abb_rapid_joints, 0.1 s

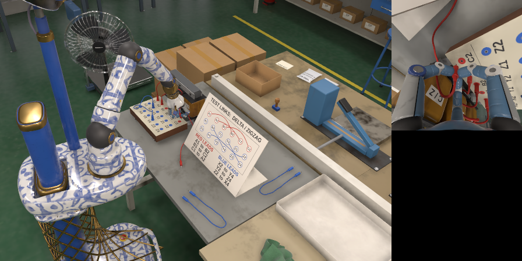R joints -48 42 -8 103 -3 23 -91, 473 326 91, 24 6 -97, -70 71 -13, 7, tips 0 -14 132, 9 6 131, -8 7 131. Torso joints 585. Base. Camera 55 -1206 1359, 24 72 -65, 95 -30 1
MoveAbsJ [-47.7,41.5,-8.3,102.8,-2.9,23.1,-90.6], vmax, fine, tool0;
g_MoveTo 7.1;
Set_thumb [0.0,-13.9,132.3];
Set_index [8.5,5.6,131.0];
Set_middle [-8.0,6.8,131.4];
Set_torso [584.8];
Set_base [0.0,0.0,0.0];

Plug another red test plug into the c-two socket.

MoveAbsJ [-46.9,42.2,-8.0,101.1,0.2,25.8,-94.0], vmax, fine, tool0;
g_MoveTo 0.0;
Set_thumb [0.0,-8.9,129.3];
Set_index [4.8,2.7,128.6];
Set_middle [-3.9,2.4,128.2];
Set_base [-0.2,0.1,0.0];
